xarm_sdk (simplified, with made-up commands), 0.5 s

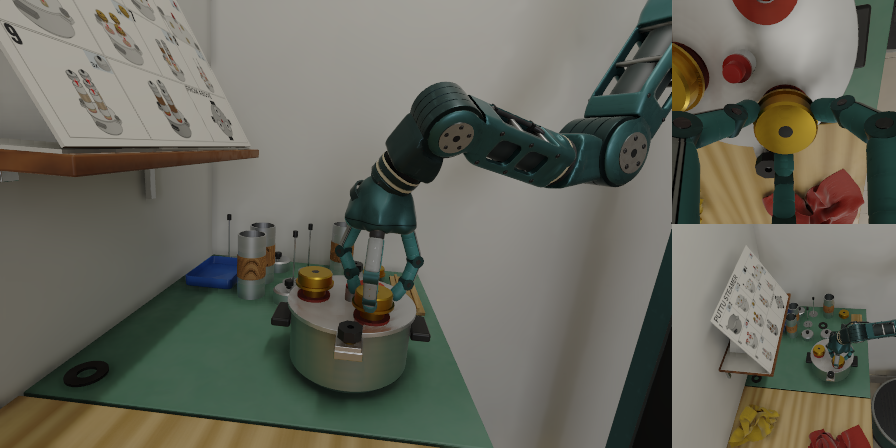R 527 119 145, 0 0 -100, -76 65 0, 48, tips 0 -31 152, 29 17 152, -28 16 152. Base. Camera 576 568 341, 2 -97 -22, -100 -4 7
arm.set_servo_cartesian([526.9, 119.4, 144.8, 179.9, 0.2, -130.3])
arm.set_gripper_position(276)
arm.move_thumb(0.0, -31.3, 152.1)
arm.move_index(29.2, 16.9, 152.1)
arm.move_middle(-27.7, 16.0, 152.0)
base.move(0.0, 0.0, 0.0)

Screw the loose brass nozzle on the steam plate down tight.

arm.set_servo_cartesian([526.0, 119.5, 142.4, 180.0, 0.2, -139.2])
arm.set_gripper_position(185)
arm.move_thumb(0.0, -10.3, 143.1)
arm.move_index(2.2, 1.8, 139.1)
arm.move_middle(-1.6, 1.0, 139.0)
